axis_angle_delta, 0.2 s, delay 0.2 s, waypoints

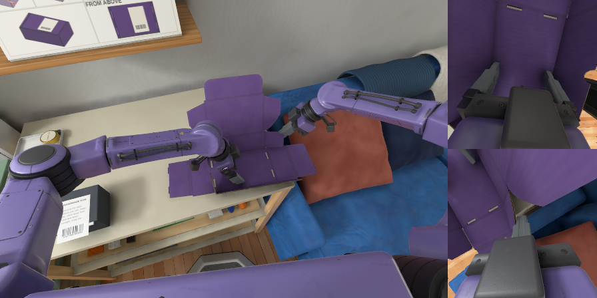R 547 -267 823, 9 47 -88, 97 -23 -3, 0. L 442 -82 799, 3 -43 -90, -100 -7 0, 94. Base. Head -6 57. Camera 118 -7 1420, 54 -6 -84, -11 -99 0

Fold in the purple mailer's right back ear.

right position: -4.7 3.5 2.0; rotation: -0.49 -0.75 0.44 16.9; gripper: 0.0
left position: 0.0 0.0 -1.0; rotation: 0.99 -0.01 0.13 0.6; gripper: 9.4
base: 0.0 0.0 -0.1
head: -0.1 -0.1
